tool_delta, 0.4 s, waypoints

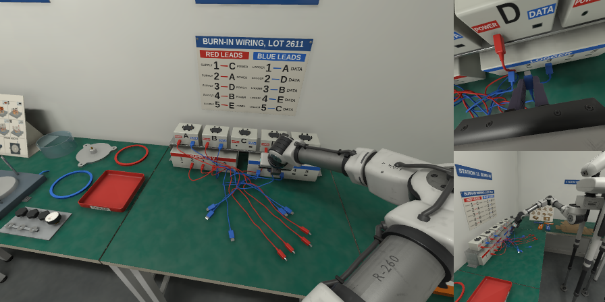R 181 558 584, 7 84 53, 99 0 -14, 16. Base. Head 7 39. Camera 658, 0 63 78, 100 0 0

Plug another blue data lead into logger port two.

R481500550499500501484 B500500500
